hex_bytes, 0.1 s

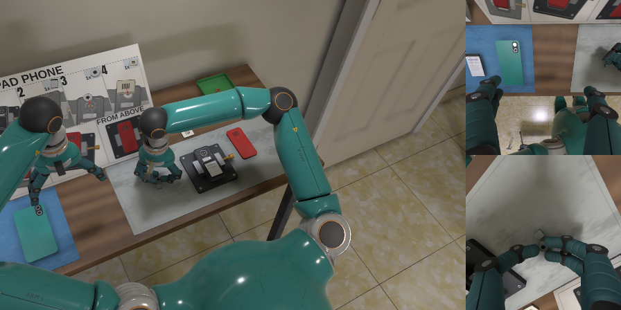R -101 989 634, 0 100 -1, -99 0 14, 6, tips 0 -14 129, 12 9 131, -12 9 131. L -282 843 511, 0 100 0, 91 0 43, 126, tips 0 75 145, 12 -74 147, -12 -74 147. Base. Camera 1001, 8 80 59, 99 -10 0

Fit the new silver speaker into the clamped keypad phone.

7E57F37467F17EB7E4FFF800800800800800800800800800800800800800800800000800800800800800800800800800800800800
